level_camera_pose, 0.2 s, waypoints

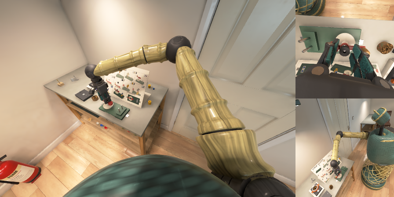R -319 533 522, 1 100 0, -75 0 66, 42. Base. Camera 634, 0 71 70, 100 0 0
R420633381501600500425500566042 B500500500

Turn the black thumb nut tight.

R420634380502600500403502525042
